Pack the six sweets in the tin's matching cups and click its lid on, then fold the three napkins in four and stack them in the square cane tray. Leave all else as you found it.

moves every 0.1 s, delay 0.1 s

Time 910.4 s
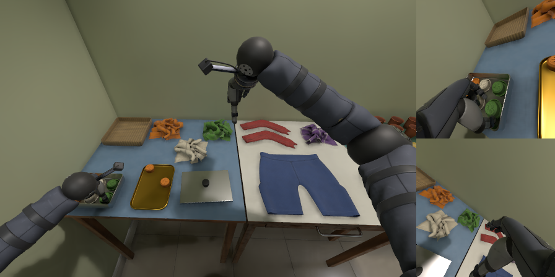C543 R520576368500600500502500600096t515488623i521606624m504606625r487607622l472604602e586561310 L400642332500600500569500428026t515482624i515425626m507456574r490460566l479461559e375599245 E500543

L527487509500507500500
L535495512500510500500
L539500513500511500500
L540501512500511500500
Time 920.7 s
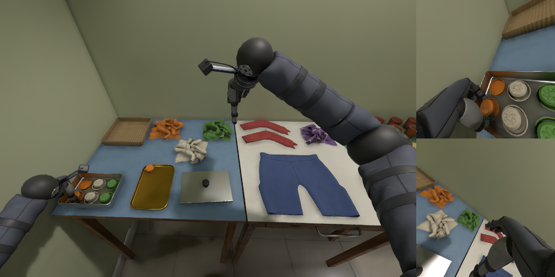C543 R520577368500600500502500600096t515488623i521606624m504606625r487607622l472604602e586561310 L370651333500600500570500428019t515478625i515431626m507456566r490459560l478459554e381607235 E500543

Lt500501500i500499500
Lt500502500i500498500
Lt500503500i500497500
Lt500504500i500496500
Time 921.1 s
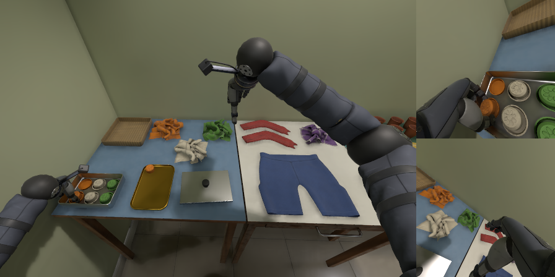C543 R520577368500600500502500600096t515488623i521606624m504606625r487607622l472604602e586561310 L370651333500600500570500428022t515480625i515429626m507456566r490459560l478459554e381607235 E500543

Lt500502500i500496500m500500504r500500502l500500502
Lt501500500m500500506r500500503l500500503
Lr500500504
Lm499500504
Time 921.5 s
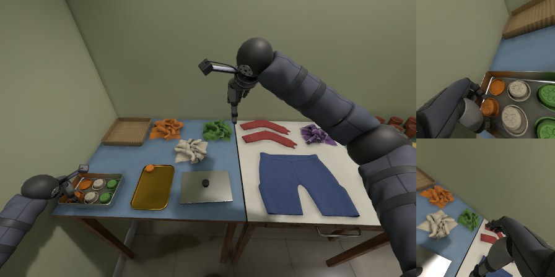C543 R520577368500600500502500600096t515488623i521606624m504606625r487607622l472604602e586561310 L370651333500600500570500428026t515482625i515425626m507456571r490459562l478460556e381607235 E500543

Lr500500502l500500502
Li500501499r500500502
Lm500500501
Lr500501501l500501501
Lr500501501
Ll501501501
L500496500
